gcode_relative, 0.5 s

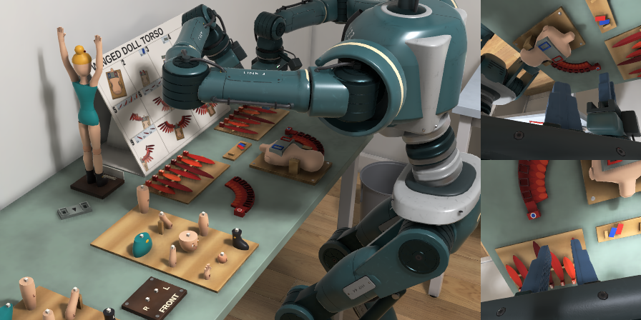R 386 -118 106, 0 -5 -100, 5 100 -5, 27. L 375 27 201, -41 -36 -84, 67 -75 0, 0. Base. Camera -338 1396 909, 41 -76 -50, -88 -47 1

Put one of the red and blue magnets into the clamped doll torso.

T1 G91 G1 X10.1 Y30.6 Z-17.2 A-0.9 B0.2 C20.1 S27.4
T2 G91 G1 X-27.9 Y18.8 Z-32.8 A-8.5 B8.8 C14.9 S0.9
